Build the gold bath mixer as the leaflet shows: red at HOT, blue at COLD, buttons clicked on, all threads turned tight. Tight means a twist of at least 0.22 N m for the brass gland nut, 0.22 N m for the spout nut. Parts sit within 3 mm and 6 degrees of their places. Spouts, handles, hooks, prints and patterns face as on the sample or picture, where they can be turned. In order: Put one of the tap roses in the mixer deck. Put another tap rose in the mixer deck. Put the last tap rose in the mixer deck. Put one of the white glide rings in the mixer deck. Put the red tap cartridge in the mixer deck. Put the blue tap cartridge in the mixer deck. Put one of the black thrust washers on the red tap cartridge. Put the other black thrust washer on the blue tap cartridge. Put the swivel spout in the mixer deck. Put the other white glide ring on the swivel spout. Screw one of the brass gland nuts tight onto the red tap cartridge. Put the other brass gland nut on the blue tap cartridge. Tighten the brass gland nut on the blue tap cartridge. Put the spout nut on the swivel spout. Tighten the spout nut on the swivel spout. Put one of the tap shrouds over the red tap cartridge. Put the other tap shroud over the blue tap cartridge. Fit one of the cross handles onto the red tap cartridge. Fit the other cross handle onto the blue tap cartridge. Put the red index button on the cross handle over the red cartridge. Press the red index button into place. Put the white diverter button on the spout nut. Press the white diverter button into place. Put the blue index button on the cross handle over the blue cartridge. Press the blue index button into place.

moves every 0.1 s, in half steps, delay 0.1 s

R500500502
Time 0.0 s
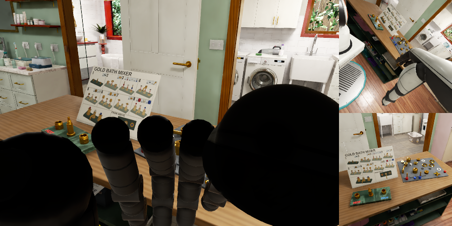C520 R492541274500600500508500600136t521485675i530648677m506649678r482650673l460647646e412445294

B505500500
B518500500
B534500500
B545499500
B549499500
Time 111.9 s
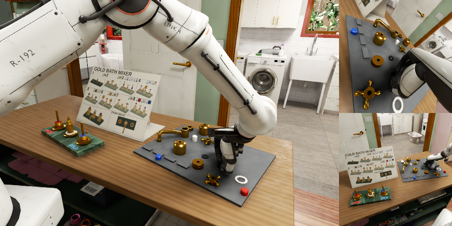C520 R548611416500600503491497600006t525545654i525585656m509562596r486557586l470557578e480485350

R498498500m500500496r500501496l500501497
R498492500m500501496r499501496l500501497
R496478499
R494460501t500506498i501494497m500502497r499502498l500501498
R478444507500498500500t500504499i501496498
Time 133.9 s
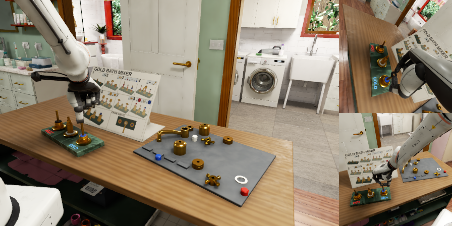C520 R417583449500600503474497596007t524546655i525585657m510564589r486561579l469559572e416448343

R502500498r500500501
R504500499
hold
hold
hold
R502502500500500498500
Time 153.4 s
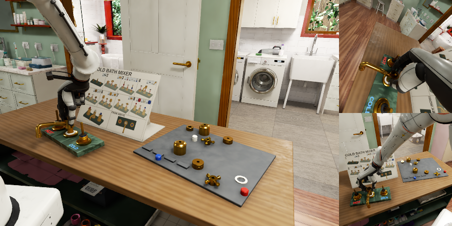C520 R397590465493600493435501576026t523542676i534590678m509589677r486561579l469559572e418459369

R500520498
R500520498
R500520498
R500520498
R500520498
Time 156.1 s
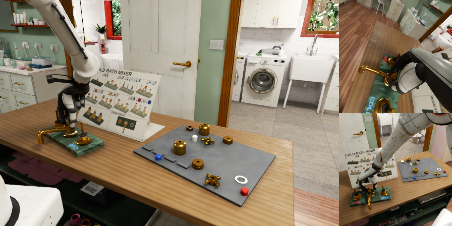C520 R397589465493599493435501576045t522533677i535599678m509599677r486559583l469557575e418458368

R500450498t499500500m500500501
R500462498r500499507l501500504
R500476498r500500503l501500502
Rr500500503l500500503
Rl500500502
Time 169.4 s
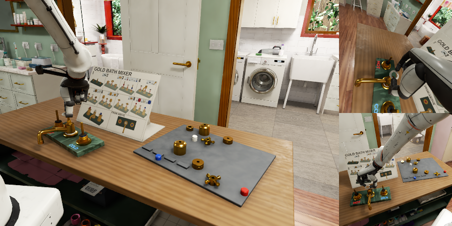C520 R397584465486599497458497591016t524539655i525591657m509563589r486561580l469559573e416455362

hold
hold
R503498497
hold
hold
hold
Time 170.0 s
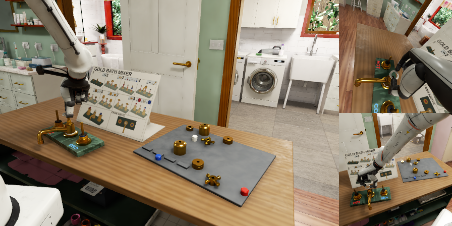C520 R397584465486599497458497591016t524539655i525591657m509563589r486561580l469559573e416455362

R503500497
R505504497
R505508497
R503510497
R502510498
R500508498
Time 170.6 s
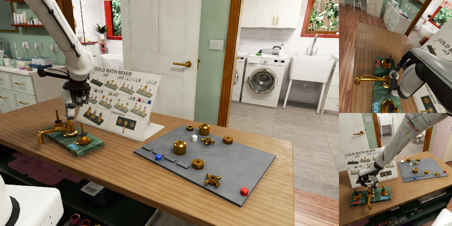C520 R398587465486599497458497591016t524539655i525591656m509563589r486561580l469559573e417456363

R500508498
R500508498
R500510498
R500510498
R500510498
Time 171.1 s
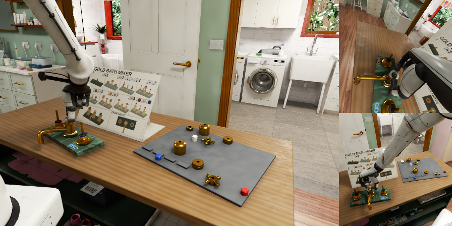C520 R398590465486599497458497591016t524539655i525591657m509563589r486561580l469559573e417457365

R500508498
R500508498
R500508498
R500508498
R500510498
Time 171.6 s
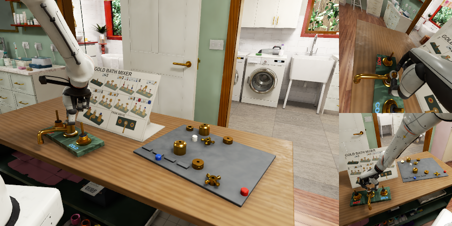C520 R398592465486599497458497591016t524539655i525591657m509563589r486561580l469559573e417458367

R501510496
R500508498
R500506498
R500504498
R500498498
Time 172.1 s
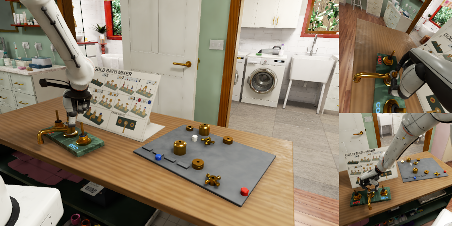C520 R398594465485599497458497591016t524539655i525591656m509563589r486561580l469559573e417458368

hold
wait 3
Rt500502499i500498499
R500496498t500501500i500499500
R500494498t500499500i500501500
Rt500498500i500502500
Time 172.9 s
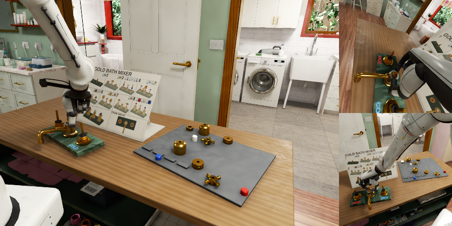C520 R398594465486599497458497591017t524539655i525591657m509563589r486561580l469559573e417458368

R500494498t500497500i500503500
R500490498t499494500i499507500m500499506r500500504l501497503
R500476498t499496500m500499508r500499506l501497508
R500462498m500500509r500497510
R502450498m500500508r500498505l500499503
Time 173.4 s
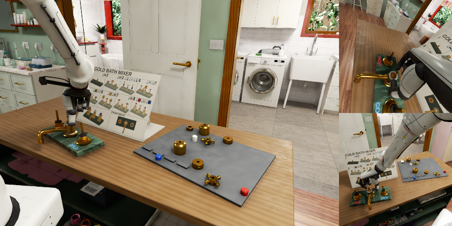C520 R398590465486599497458497591025t523534655i524598657m509562596r486560585l470556578e417456365

R502444498m500499507r499500503l500500502
R500448498r499500503l500500502
R501458496m500500502l501500502
R500476498m500500501l501500503
R500490498r500499502
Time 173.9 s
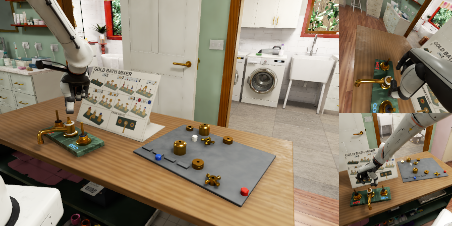C520 R398578465486599497458497591025t523533655i524599657m509562605r485558592l470555582e416453358

hold
hold
Rt500500501i499502502
Rt501492511i498512513r500500501
Rt500475521i497530521
Rt502459518i499540515
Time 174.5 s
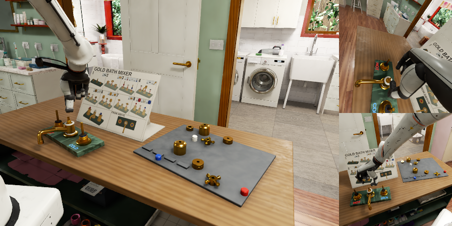C520 R398578465486599497458497591045t524522668i521616673m509561605r486557594l470555584e416453358

Rt500464507i501531504
Rt497480499i501516498
Rt497491498
hold
hold
R505498497t500503501i500497501
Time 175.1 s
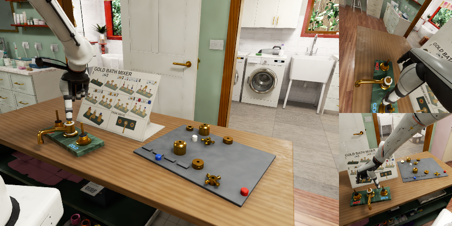C520 R398578465486599497458497591099t522484675i521649676m509561605r486557594l470555584e416453358

R518498492500502500500t500512502i500487502
R536498488t500516501i500482502
R558498480500504500500t500513500i500486500
R576500474500508498500t500510500i500489500
R587498470500510498500t500511500i500488500
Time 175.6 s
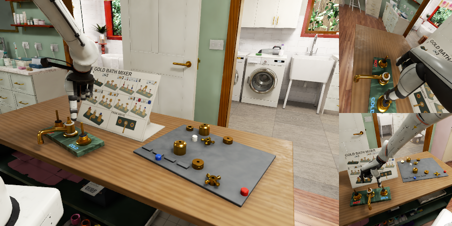C520 R407578462486599497461497592072t522502677i522629678m509561605r486557594l470555584e419452355

R597498469500510498500t500513500i500487500
R600500467499510496500t500511500i500488500
R602500466499510496500t500510500i500488500
R600500467499512496500t500510500i500490500
R601500470499512496500t500510500i500495500
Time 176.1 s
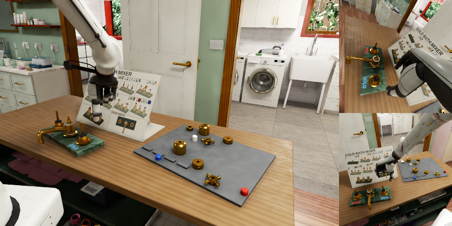C520 R434578454487599500470496595044t522519677i522609678m509561605r486557594l470555584e425451350

R601498472499512496500t500499500i500498500
R602498476499514496500t500503499i500493499m500500498r500500497l500500498
R601500478497514495500t500503500i500499500m500500501r501500500l501500500
R602500482497514495500i500498500m500500501
R602500486499514496500t500507499i500496499m500501497r500500498l501501498
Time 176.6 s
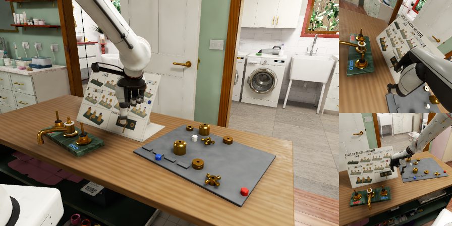C520 R462578447490599500482498598034t522527677i522603678m509561605r486557593l470555584e433452349

R603498489499516494500t500501500i499500500m500501500r499500500l500500501
R602500492499516494500t499500500i499503500
R603498497499514494500i500504501r500500502
R606498502499514496500
R605498505499516496500
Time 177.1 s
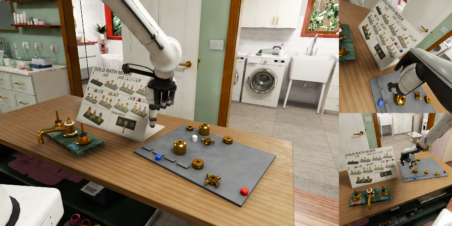C520 R491578446493600501496499600033t521529676i521605678m509562605r486557594l470555585e443457352

R603500509499514494500
R602498511499514494500
R601498515499514494500
R602498519499514494500
R601498523499514494500
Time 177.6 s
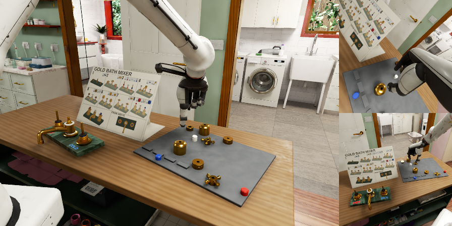C520 R520578449495600500509500600033t521529676i522605678m509562605r486557594l470555585e456466358

R601500525501514494500
R599506525501512494500
R597514524501510496500
R597524524501510496500
R589534522501510494500
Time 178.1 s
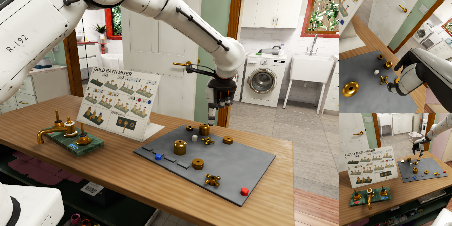C520 R548581455497600500520501598033t521529676i522605678m509562605r486557594l470555585e471484365

R573550521501508494500
R558564517501506494500
R535566510
R513554505
R502528502
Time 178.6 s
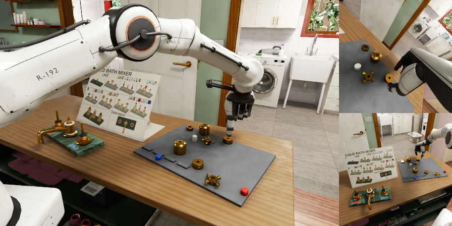C520 R564596459499600499526501597033t521529676i522605678m509562605r486557594l470555585e480503369

R498508502
hold
hold
hold
hold
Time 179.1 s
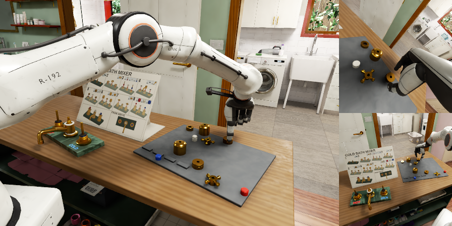C520 R564599459500600500526500597033t521529676i522605678m509562605r486557594l470555585e480503369

R496496499
R496496501
hold
hold
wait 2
R497506497t500505500i500494500
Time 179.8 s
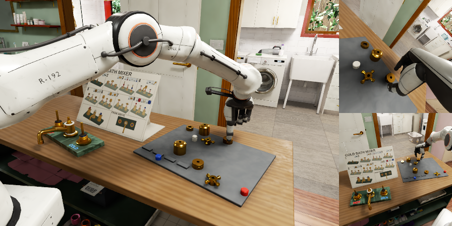C520 R564599460500600500526500597033t521529676i522605678m509562605r486557594l470555585e480503370

R497518495
R498528498t500505500i499494500
R498528498t500504500i499494500
R497516497t500504500i500494500
R498502498t500504500i500493499
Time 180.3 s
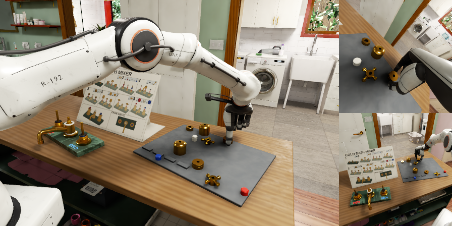C520 R564605459500600500526500597022t521536677i521596679m509562605r486557594l470555585e481505370

Rt500504500i500498499
Rt500502499i500496499
Rt500507498i501491498m500500497r500500497l500501497
Rt501512497i502485497m500499495r500500496l501500496
Rt501514497i502485496r500500496l501501496
Rt501515497m500500495r500500496l501501496
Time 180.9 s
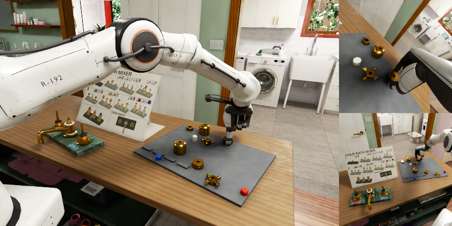C520 R564605459500600500526500597018t521537676i522592678m509562601r486557590l470556581e481505370

Rm500500496r500500496
Rm500500496r500501496l501501497
R496494499m500500496r500501496l500501497
R496478499
R492458498m500500496r499501496l500501497
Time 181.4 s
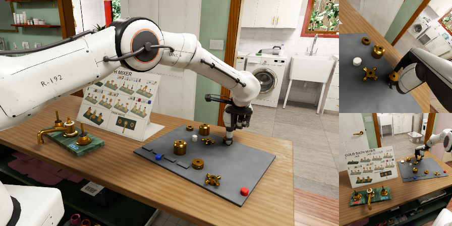C520 R564604459500600500526500597018t521538676i522592678m509562594r486558584l470558576e481504370

R475438494m500500496r499501496l500501497
R450432493
R426436491m500502498r500502498l500501498
R407450487
R394464486500498502500
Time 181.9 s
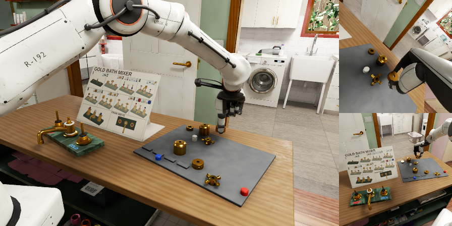C520 R549588458501600501526499597019t521538676i521592678m510564589r486560580l469560572e469483366

R392474486
R388484487498498502500
R388488487498496502500
R388490487
R390490487
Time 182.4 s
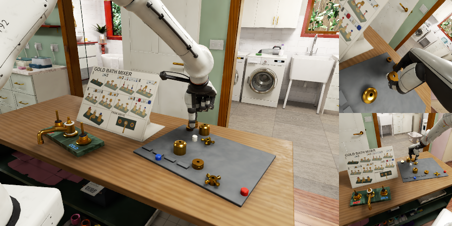C520 R520584454501600501524499597019t521538676i521592678m510564589r486560580l469560572e452465360

R387492491
R388492495500498502500
R386492497499496504500
R389492499
R390492504
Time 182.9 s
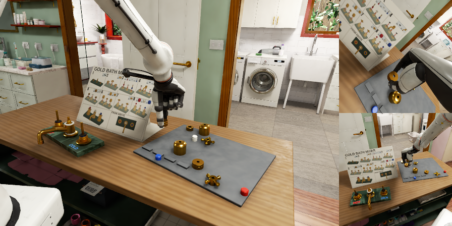C520 R489582453500600500523499597019t521538676i521592678m510564589r486560580l469560572e436455354

R390492506500498502500
R390492508500496502500
R391492510
R393492513
R392492516500498502500
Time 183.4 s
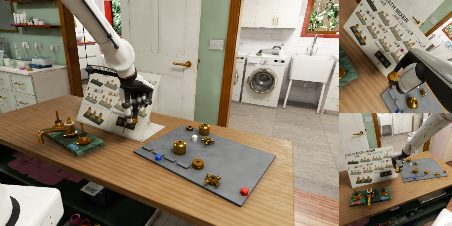C520 R459581456500600500521500598019t521538676i521592678m510564589r486560580l469560572e424450349

R404492517
R416492518500498502500
R420492519
R422490519
R424490520
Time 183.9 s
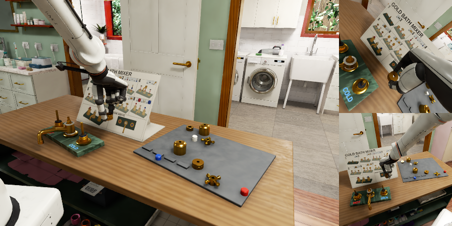C520 R435579461501600500520500598019t521538676i521592678m510564589r486560580l469560572e417450349

R417492522502498502500
R410494527
R405494530500498500500
R400492533
R398492534
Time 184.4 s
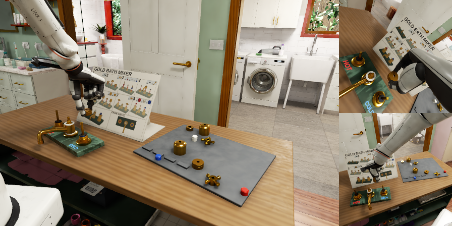C520 R411577469501600500518500598019t521538676i521592678m510564589r486560580l469560572e411451353

R398492534502498502500
R400492535
R402492533
R413494530
R434498522
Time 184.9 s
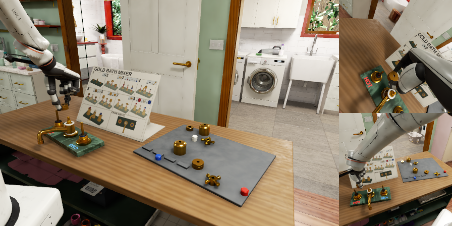C520 R384576478501600500518500598019t521538676i521592678m510564589r486560580l469560572e403455361

R456500515
R482500506
hold
hold
Rt502515496i502487497r499501499
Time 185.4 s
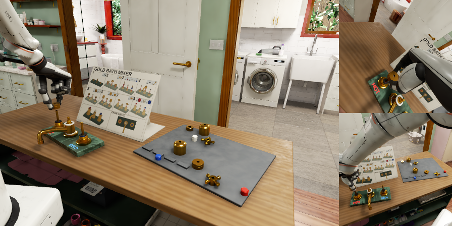C520 R377577481500600500518500598019t521538676i521592678m510564589r486560580l469560572e400456363

hold
hold
R505498497
hold
hold
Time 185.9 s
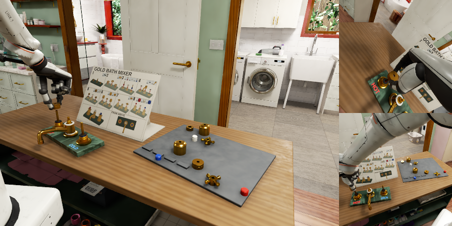C520 R378577481500600500517500598018t522539676i521593678m510564589r485561579l469560572e400456363

R503496497
R505500497
R505504495
R506506493
R503506495
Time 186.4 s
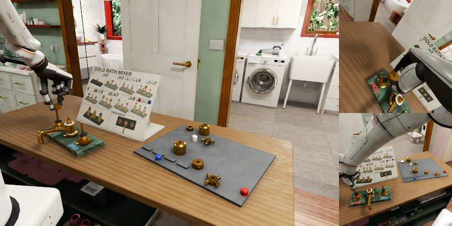C520 R379578480500600500517500598018t522539676i521593678m510564589r485561579l469560572e401456363

R503508497
R502510498
R502508498
R500506498
R501506496
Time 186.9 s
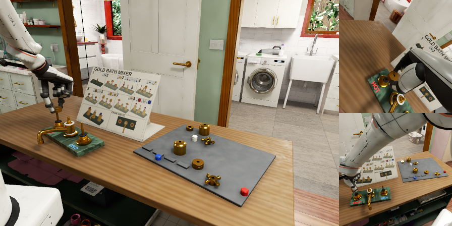C520 R379581480500600500517500598018t522539676i521593678m510564589r485561579l469560572e400457365

R500508498
R502508498
R502508498
R503508497
R502510498
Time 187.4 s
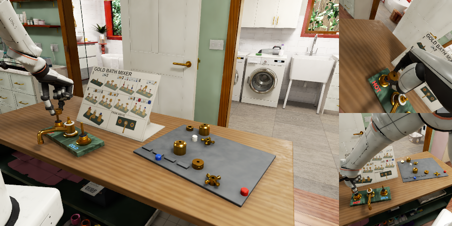C520 R379584480500600500517500598018t522539676i521593678m510564589r485561579l469560572e400458366

R502508498
R500508498
R501506496
R501508496
R502508498
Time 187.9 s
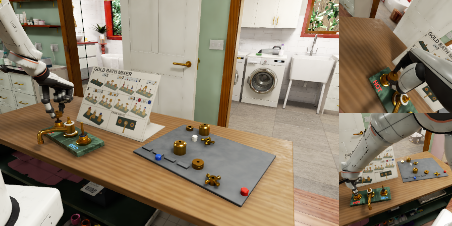C520 R379587480500600500517500598018t522539676i521593678m510564589r485561579l469560572e399459367

R502508498
R502508498
R501508496t500513497i502485496
R500508498
R502508498
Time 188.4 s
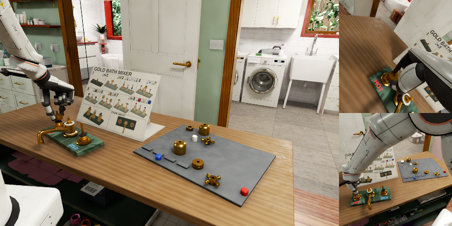C520 R379590480500600500517500598018t522539676i521593678m510564589r485561579l469560572e399460369

R502508498
R503508497
R501508496
R500508498
R502508498
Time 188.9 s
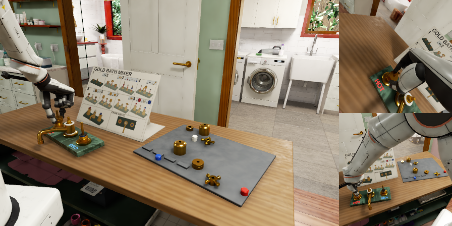C520 R379593480500600500517500598018t522539676i521593678m510564589r485561579l469560572e399461371

R502508498
R503508497
R503496497
hold
hold
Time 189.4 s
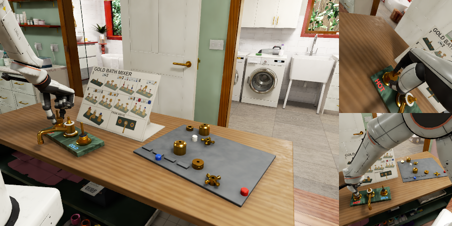C520 R378594480500600500517500598018t522538676i521592678m510564589r485561579l469560572e398461371

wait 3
Rt501512497i502488497m500500501r500500501l500500501
R503498497t500498500i500502500m500500503r500499502l500499502
Rt499495500i501505500m500499504r500499503l501499503
Rt493497500i507503500m500500504r500499503l501499503
Rt484502500i515498500m500500503r500500503
Rt480508500i519492500m500500503r500500502l501500502
